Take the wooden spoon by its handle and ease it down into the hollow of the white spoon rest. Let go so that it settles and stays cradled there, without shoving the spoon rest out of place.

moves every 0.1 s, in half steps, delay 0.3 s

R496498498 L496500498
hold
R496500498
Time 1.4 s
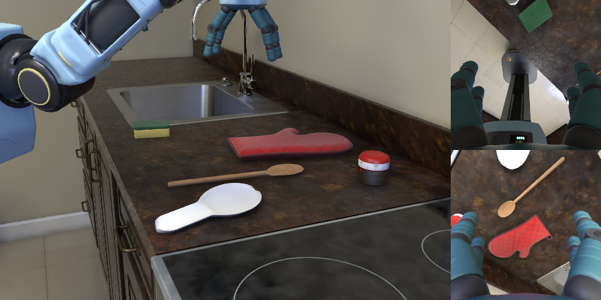C520 R508533487500600500409500541112t519434631i519566631m481566631r481434631e482494417 L435526548500600500591500459112t519566631i519434631m481434631r481566631e365493524

Re503496499 Le498492504
hold
Re506486497 Le491478509
Re506484497 Le490474510
Re509480496 Le489466512
Re509478496 L496502498e490466510
Re509476496 Le489462512
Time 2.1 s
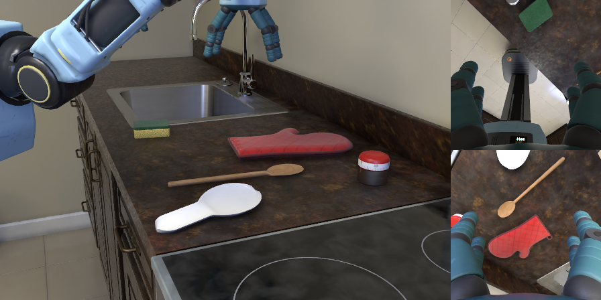C520 R508533487500600500409500541112t519434631i519566631m481566631r481434631e482493416 L435526548500600500591500459112t519566631i519434631m481434631r481566631e364491524

R496500498e509474496 Le491460513
Re510470494 Le491458513
Re510468494 Le492456514
Re511464497 Le492454514
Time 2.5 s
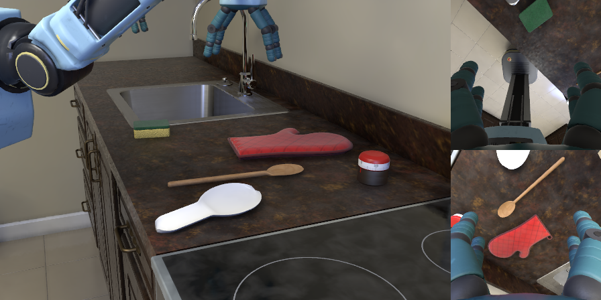C520 R508533487500600500409500541112t519434631i519566631m481566631r481434631e483489415 L435526548500600500591500459112t519566631i519434631m481434631r481566631e362485526

Re511462497 Le494452515
Re511460497 Le495452513
Re511460497 Le497452514
Re510458499 Le498452512
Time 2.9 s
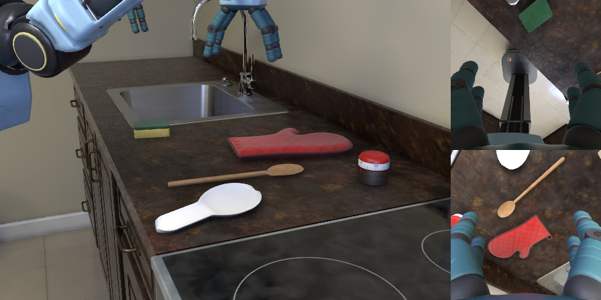C520 R508533487500600500409500541112t519434631i519566631m481566631r481434631e485484414 L435526548500600500591500459112t519566631i519434631m481434631r481566631e361478528

Re509458500 Le500454513
Re511458501 Le501456512
Re510458503 Le502458513
Re510458503 Le503458511
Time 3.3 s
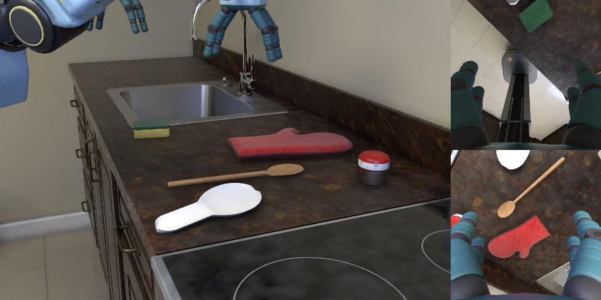C520 R508533487500600500409500541112t519434631i519566631m481566631r481434631e486478413 L435526548500600500591500459112t519566631i519434631m481434631r481566631e360470531

Re510456503 Le503458511
Re511456506 Le506458510
Re511456506 L495498497e506458510
Re510458507 Le507462508
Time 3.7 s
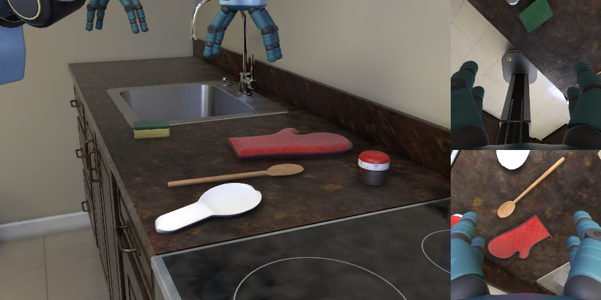C520 R508533487500600500409500541112t519434631i519566631m481566631r481434631e488471413 L435527548500600500591500459112t519566631i519434631m481434631r481566631e360463533

Re510462507 Le507466508
Re510468507 Le508470507
R496496498e511472506 Le508474507
Re508476507 L496498498e509478505
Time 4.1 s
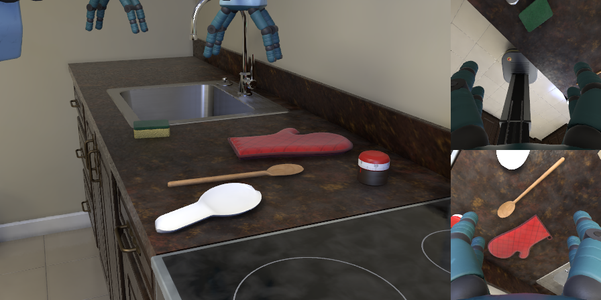C520 R508533487500600500409500541112t519434631i519566631m481566631r481434631e489464414 L435527548500600500591500459112t519566631i519434631m481434631r481566631e360456534

Re506480506 Le507482504
Re506484506 Le505486503
L496496500
Re505490503 Le505492503
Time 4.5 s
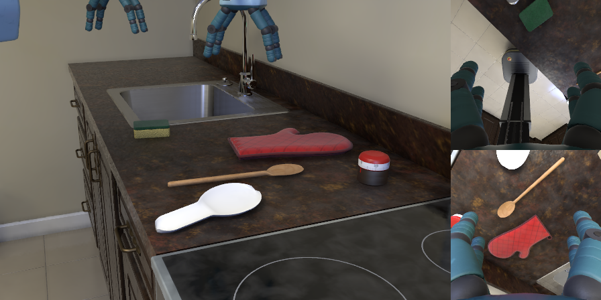C520 R508533487500600500409500541112t519434631i519566631m481566631r481434631e490459415 L435527548500600500591500459112t519566631i519434631m481434631r481566631e361451535

hold
hold
hold
hold
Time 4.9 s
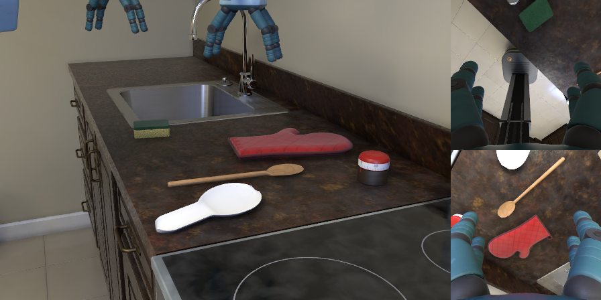C520 R508533487500600500409500541112t519434631i519566631m481566631r481434631e491456415 L434526548500600500591500459112t519566631i519434631m481434631r481566631e362449536

hold
hold
L496498498
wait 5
L496498498
Rt500502500i500498500m500498500r500502500
R488514496500508500500t500512500i500488500m500488500r500512500
R475536491500518500500
R465574490500534500500t500511500i500489500m500489500r500511500
R459608487501548498500t500511499i500490499m500490499r500510499
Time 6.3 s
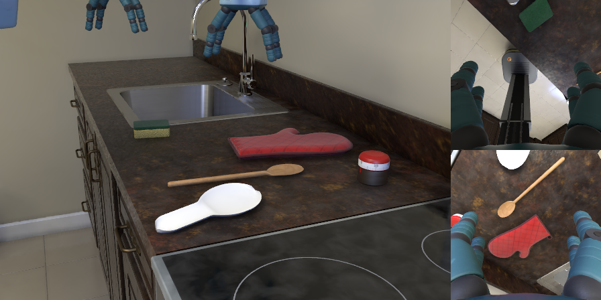C520 R508533487500600500409500541112t519435631i519565631m481565631r481435631e491455415 L435526548500600500591500459112t519566631i519434631m481434631r481566631e362448536

R461634488501556498500t500511497i500489499m500489499r500511499
R464648487500560500500t500511490i500489493m500489493r500511493
R469652490502562501500t500517482i500487486m500487486r500513486
R473654492502564501500t500514485i500484483m500484483r500516483
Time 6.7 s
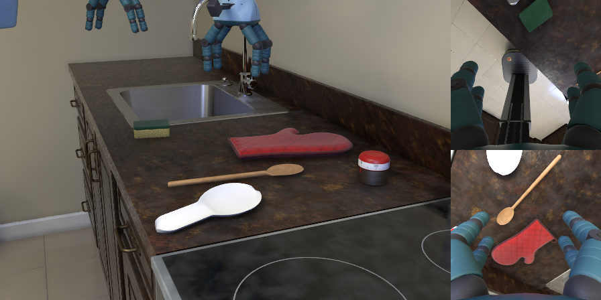C520 R504542486500600500416500554085t519450631i519551631m481551631r481449631e492457416 L434526548500600500591500459112t519566631i519434631m481434631r481566631e362448536

R479654493501564498500t500511489i500487486m500487486r500513486
R483656493501564498500t500507494i500490490m500490490r500510490
R487638495499556497500t500502498i500494494m500494494r500506494
R488612496501546498500t500502498i500498497m500498497r500502497
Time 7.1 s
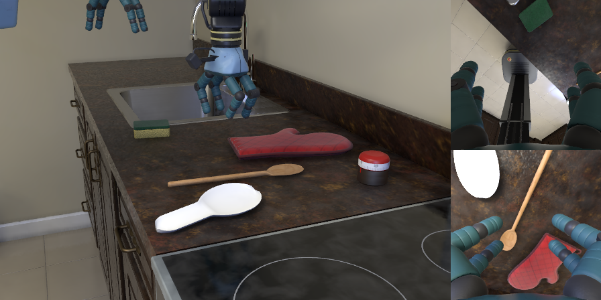C520 R500566484499600500438500579049t519470615i519535620m481535620r481465620e497472419 L435526548500600500591500459112t519566631i519434631m481434631r481566631e362448536

R492572498501530498500t500499500i500501500m500501500r500499500
R494538499t500504497i500494497m500494497r500506497
Rt500501499i500499499m500499499r500501499
Ri500499499m500499499r500501499
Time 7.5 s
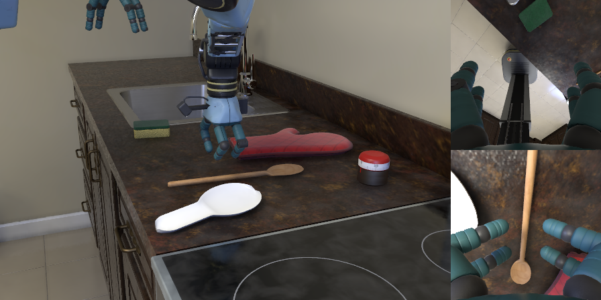C520 R498589484499600499466500594034t519475610i519525610m481525610r481475610e495497417 L435526548500600500591500459112t519566631i519434631m481434631r481566631e362448536

Rt500499501
hold
hold
hold
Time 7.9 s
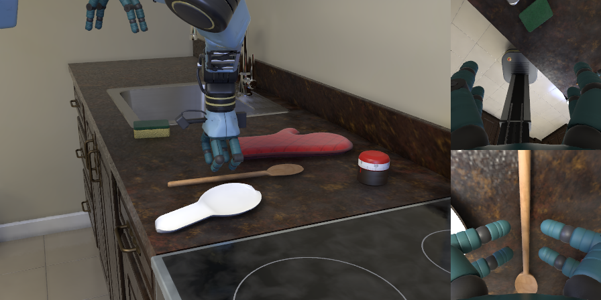C520 R497594484500600500473500596030t519477609i519523609m481523609r481477609e493502417 L434526548500600500591500459112t519566631i519434631m481434631r481566631e362448536

R498496499
hold
R496496498
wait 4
R498504499
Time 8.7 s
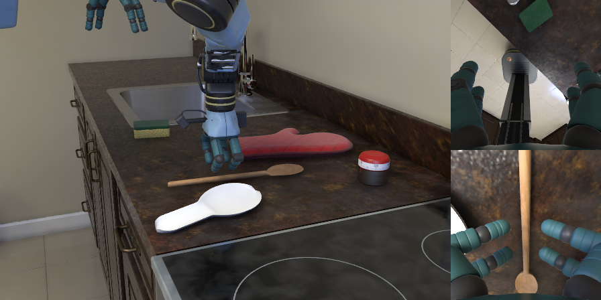C520 R497594484500600500473500596031t519476609i519523609m481523609r481477609e493501417 L435526548500600500591500459112t519566631i519434631m481434631r481566631e362448536

R500508500
R501512498
R501512498
R500512500
R500512500
R500514500
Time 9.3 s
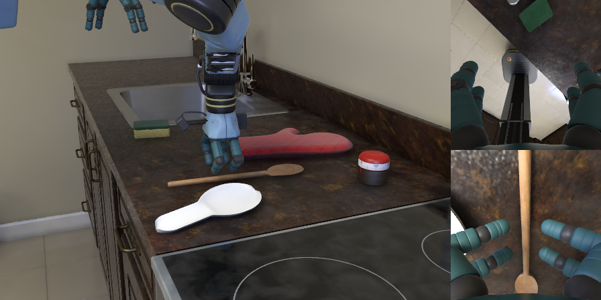C520 R498595484500600500473500596031t519476609i519523609m481523609r481477609e493503417 L435526548500600500591500459112t519566631i519434631m481434631r481566631e362448536

R498514499
R498512499
R498512499
R498512499
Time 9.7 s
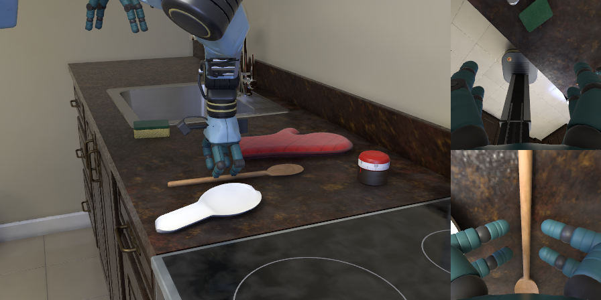C520 R498597484500600500473500596031t519476609i519523609m481523609r481477609e492505417 L435526548500600500591500459112t519566631i519434631m481434631r481566631e362448536

R496514498
R496514498
R496514498
R496512498
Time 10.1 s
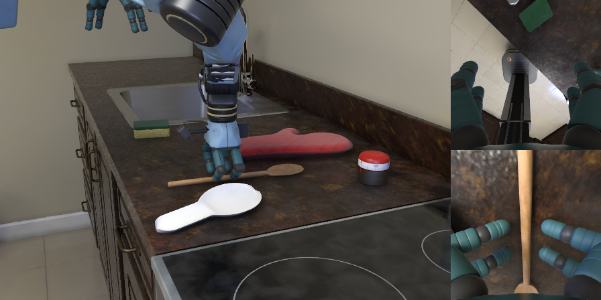C520 R498600484500600500473500596031t519476609i519523609m481523609r481477609e492507417 L435526548500600500591500459112t519566631i519434631m481434631r481566631e362448536

R498512499
R498498499
hold
Rm500501501r500499501
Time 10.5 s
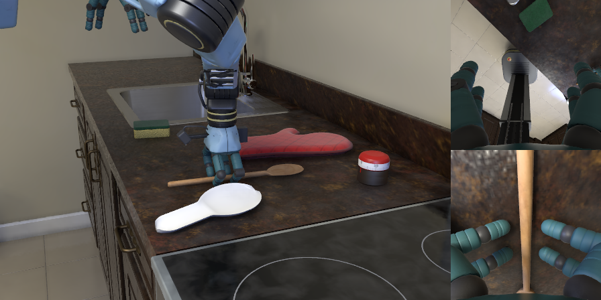C520 R498602484500600500473500596031t519476609i519523609m481523609r481477609e491508418 L434526548500600500591500459112t519566631i519434631m481434631r481566631e362448536

hold
R496498498
hold
Rt500505500i500495500m500495500r500505500
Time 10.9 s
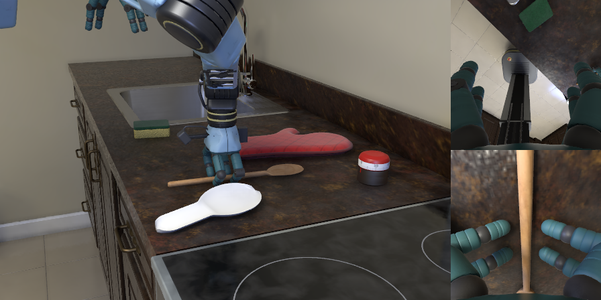C520 R498602484500600500473500596031t519477609i519523609m481523609r481477609e491509418 L435526548500600500591500459112t519566631i519434631m481434631r481566631e362449536

R496502498
R498506499t500505500m500495500r500505500
R498508499t500505500i500495500m500495500r500505500
R498510499498500499500t500505500m500495500r500505500
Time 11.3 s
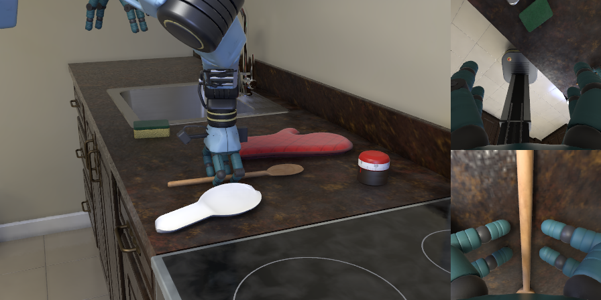C520 R498602484500600500473500596029t519478609i519523609m481523609r481477609e491508418 L434526548500600500591500459112t519566631i519434631m481434631r481566631e362448536

Rt500504501i500496501m500496501r500504501
R498510499t500504501i500496501m500496501r500504501
Rt500504501i500496501m500496501r500504501
Rt500502501i500496501m500496501r500504501
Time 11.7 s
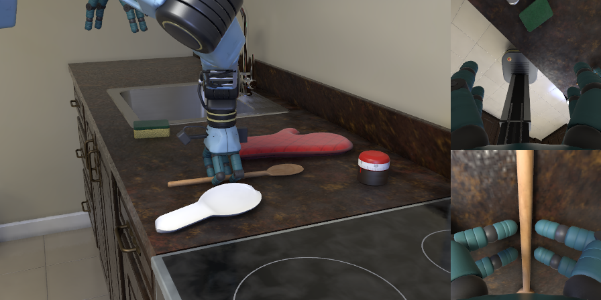C520 R498602484500600500473500596016t519485608i519516608m481516608r481484608e491509418 L434526548500600500591500459112t519566631i519434631m481434631r481566631e362448536

Rt500499501i500500501m500501501r500500501
Rt500504497i500494496m500494496r500506496
Rt500508494i500488491m500488491r500512491
Rt500511492i500484487m500484487r500516487
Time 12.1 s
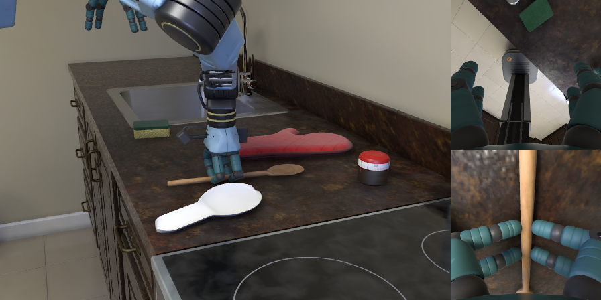C520 R498602484500600499472501596008t519489609i519513608m481512608r481488609e491509418 L434526548500600500591500459112t519566631i519434631m481434631r481566631e362449536

Rt500510493m500485489
Ri500485489r500514489
Rt500509494
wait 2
R498492499
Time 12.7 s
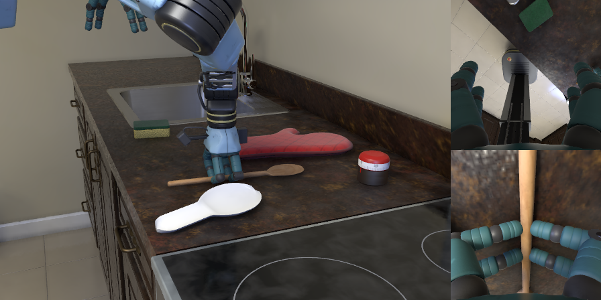C520 R498603484500600499472501596005t519490607i519511606m481511607r481490607e490510418 L434526548500600500591500459112t519566631i519434631m481434631r481566631e362449536

R496480495
R492456482503498499500
R483436464504494500500
R472434442504488500500
R461442429506484501500
R455452419505482503500e521342516 Le504504500
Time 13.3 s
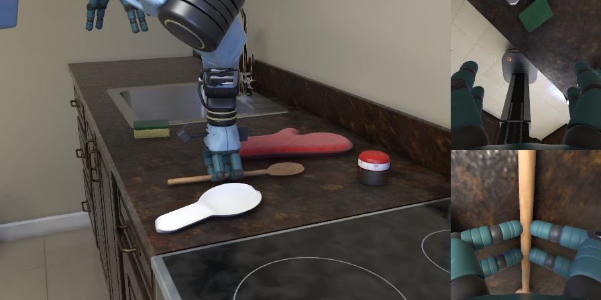C520 R498600484500600500472500596005t519490607i519511607m481510607r481490607e491507417 L435526548500600500591500459112t519566631i519434631m481434631r481566631e362449536

R450456403507480504500e501360498 Le504504500
R447458383507478504500e480382473
R443468365509476505500e468398451
R438482358511474506500e461424445
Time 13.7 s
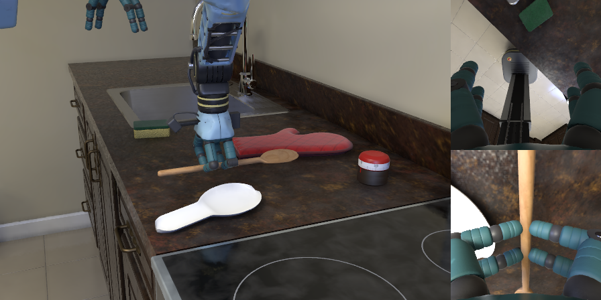C520 R493591474501600503465497594005t519490607i519511607m481510607r481490607e497483417 L434526548500600500591500459112t519566631i519434631m481434631r481566631e362448536

R434500357511474506500e460456440
R434518362510474507500e462482436
R438528383508476507500e468504442
R450530407506480506500e474514452
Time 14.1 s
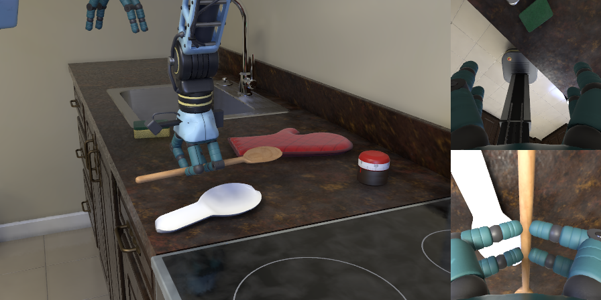C520 R485586455499600508453492588005t519490607i519511607m481510607r481490607e493465412 L435526548500600500591500459112t519566631i519434631m481434631r481566631e362448536

R465522438
hold
hold
R494502494
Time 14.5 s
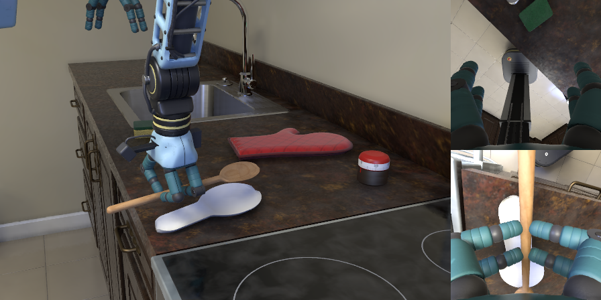C520 R476589436494599513442486580005t519490607i519511607m481510607r481490607e487464402 L434526548500600500591500459112t519566631i519434631m481434631r481566631e362449536

hold
hold
hold
hold
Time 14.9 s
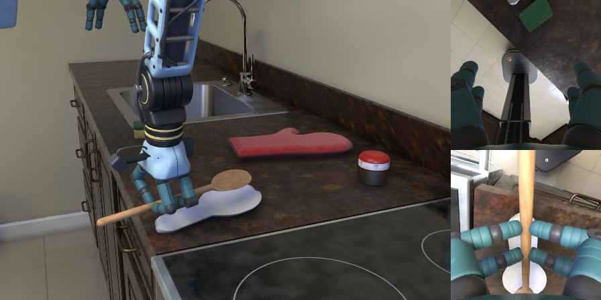C520 R474591432493599513440485579005t519490607i519511607m481510607r481490607e486465400 L434526548500600500591500459112t519566631i519434631m481434631r481566631e362449536

hold
hold
R496500500t500510492i500487490
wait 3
R498508499500498500500
R499518497499496497500
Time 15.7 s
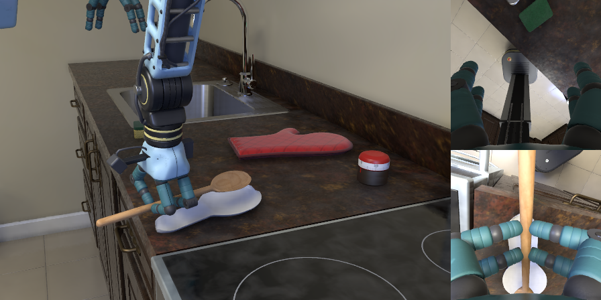C520 R473591432493599513440485579005t519490607i519511607m481510607r481490607e486465400 L435526548500600500591500459112t519566631i519434631m481434631r481566631e362449536

R499528497
R499530497499496497500
R498528499
R498522499
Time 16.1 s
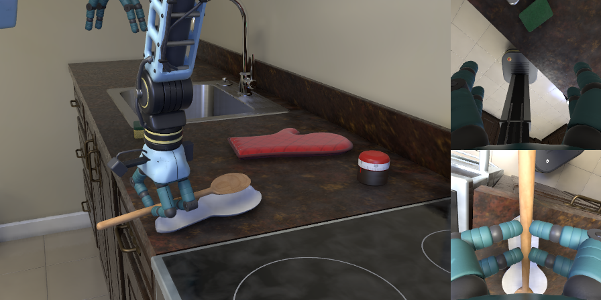C520 R474593432493599513439486578005t519490607i519511607m481510607r481490607e487466400 L434526548500600500591500459112t519566631i519434631m481434631r481566631e362449536

R498516499
R498512499
hold
R496504498
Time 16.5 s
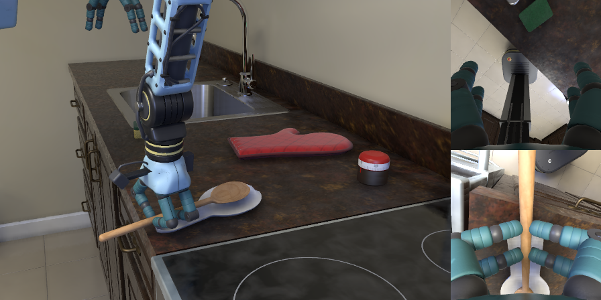C520 R474598432494599512438486577005t519490607i519511607m481510607r481490607e487471400 L435526548500600500591500459112t519566631i519434631m481434631r481566631e362449536

hold
hold
hold
Rt500507494i500490493m500489492r500511492
